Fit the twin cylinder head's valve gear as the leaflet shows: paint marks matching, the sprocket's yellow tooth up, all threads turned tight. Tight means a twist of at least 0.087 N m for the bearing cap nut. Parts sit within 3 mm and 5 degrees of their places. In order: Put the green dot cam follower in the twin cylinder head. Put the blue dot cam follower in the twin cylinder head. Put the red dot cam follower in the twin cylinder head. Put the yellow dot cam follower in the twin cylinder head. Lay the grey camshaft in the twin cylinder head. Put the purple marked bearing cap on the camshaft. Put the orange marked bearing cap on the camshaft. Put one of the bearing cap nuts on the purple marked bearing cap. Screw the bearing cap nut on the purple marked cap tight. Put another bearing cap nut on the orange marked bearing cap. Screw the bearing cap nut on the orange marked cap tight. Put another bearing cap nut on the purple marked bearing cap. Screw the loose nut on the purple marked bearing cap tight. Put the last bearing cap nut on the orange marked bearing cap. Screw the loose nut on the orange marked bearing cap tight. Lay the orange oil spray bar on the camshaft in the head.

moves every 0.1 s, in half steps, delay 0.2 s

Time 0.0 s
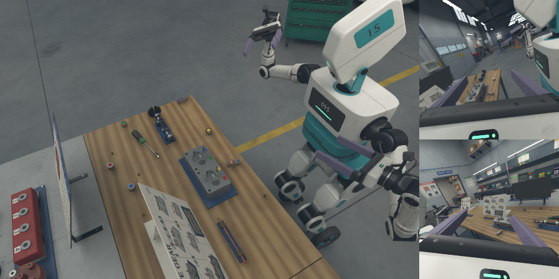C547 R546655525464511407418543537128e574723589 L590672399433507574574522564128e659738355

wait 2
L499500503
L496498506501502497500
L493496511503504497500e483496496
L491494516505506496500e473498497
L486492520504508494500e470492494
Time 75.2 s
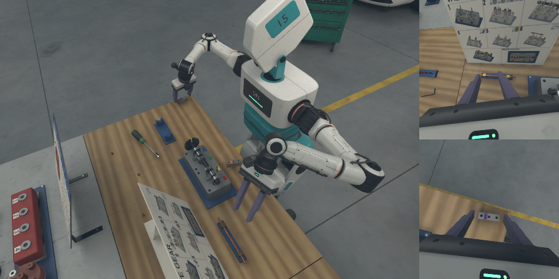C547 R448749564480594528580499560085e490689615 L517709357463582457434510575050e612678371

hold
R500500500
R500500500500500500460
R500500500500500500460
R500500500500500500460
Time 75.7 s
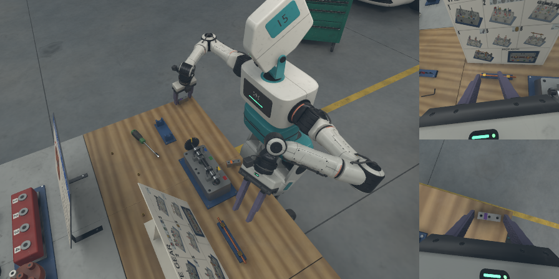C547 R448752564480594527580500560085e490690615 L517709357463582457434510575050e612678371

R500500500500500500460
R500500500500500500460
R500500500500500500490
R500500500500500500490
R500500500500500500490
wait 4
R500482500500498500500
R500464496500496500500
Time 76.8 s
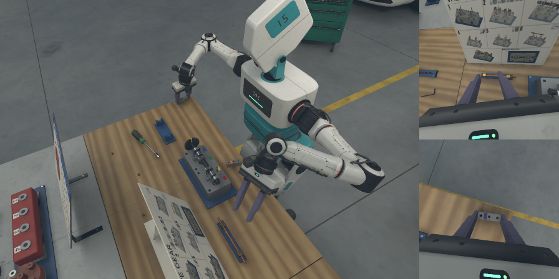C547 R448752564480594527580500560064e490690615 L517709357463582457434510575050e612678371

R508452469500482500500
R516446440500466500500
R520452418500454500500e461464464
R523462403500446500500e456456457
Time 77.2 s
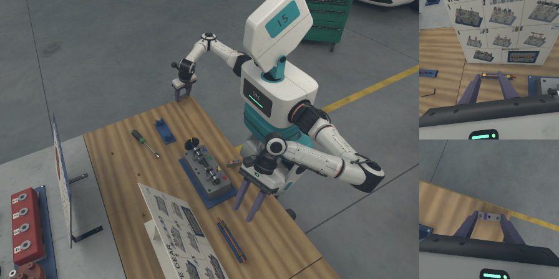C547 R449745561478594526576500565064e488688614 L517709357463582457434510575050e612678371

R526466400500442500500e458454452
R528466398499440498500
R528466398499440498500
R528466398497442499500
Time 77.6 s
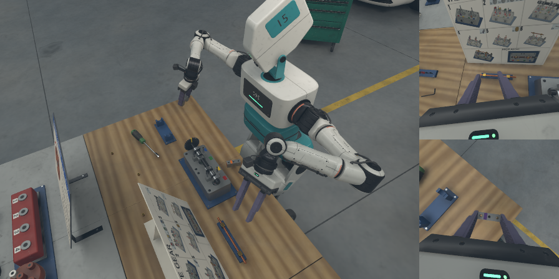C547 R453735541469594516544499590064e479679604 L517709357463582457434510575050e612678371

R529466395497442499500
R529464395497440499500e477458438
R529466397497440499500e482462441
R531464396498442501500e481468439
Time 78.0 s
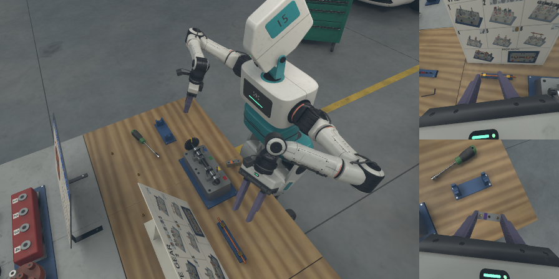C547 R459728518466594501500499600064e471670591 L517709357463582457434510575050e611678371

R531466396498442501500e484472435
R531466396497442499500
R532468398497442499500
R532470398497440499500
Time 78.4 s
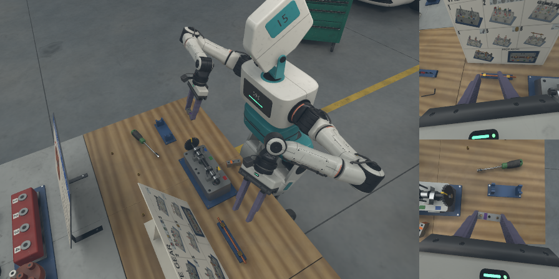C547 R466720495468594486456498590064e466662576 L517709357463582457434510575050e611678371

R534476397497440499500
R535484395498442501500
R536490397498442501500e497500420
R536494397498442501500e500504421
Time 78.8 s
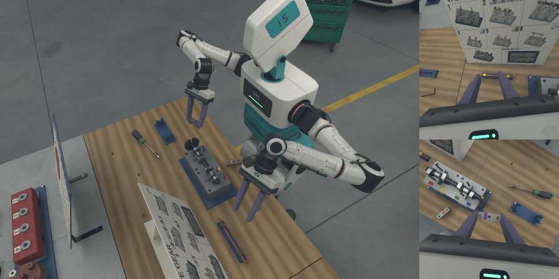C547 R473713472479594474421500561064e463660560 L517709357463582457434510575050e611678371

R536496397497442499500e502512416
R536498397497442499500
R536498397498442501500
R535500399498442501500
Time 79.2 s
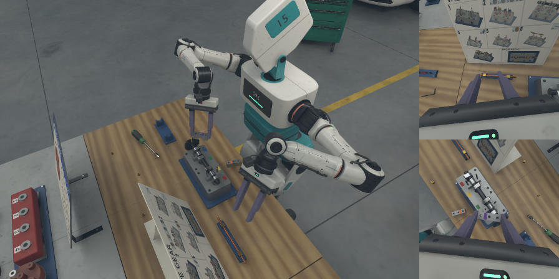C547 R481712448493594467402500520064e463661541 L517709357463582457434510575050e611678371

R535502399498442501500
R532506404498444501500
R523522431498458501500
R513534461498474501500
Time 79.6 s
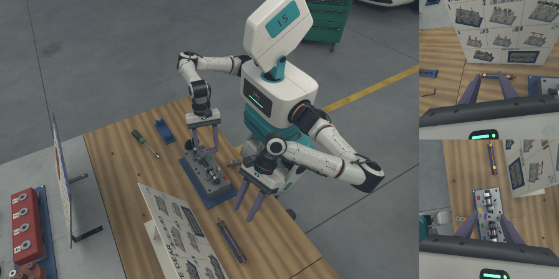C547 R489712425509594468403500474064e468665518 L517709357463582457434510575050e611678371

R504526483498488501500
R500508496498496501500
hold
R498500501
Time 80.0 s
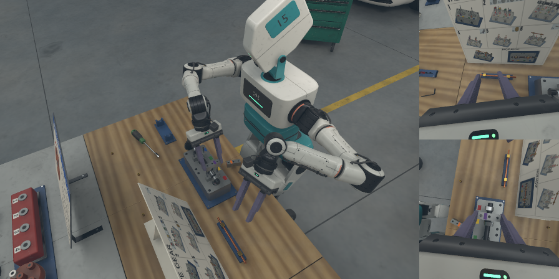C547 R493717415516594470412500453064e473670507 L517709357463582457434510575050e611678371

hold
hold
R498504501
R496510501
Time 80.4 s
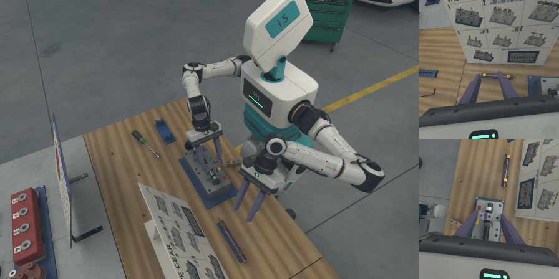C547 R492717415516594470412500452064e473670507 L517709357463582457434509575050e612678371

R496514501
R498516501
R500510500
R500504500
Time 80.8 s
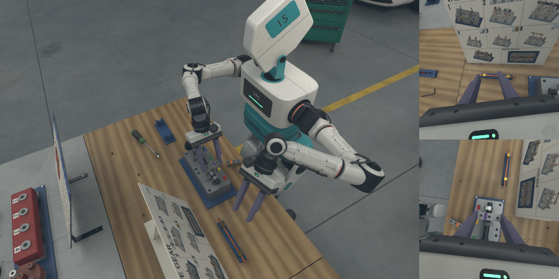C547 R492719415516594470412500452064e472672508 L517709357463582457434509575050e612678371

hold
hold
R500512500
R500524500
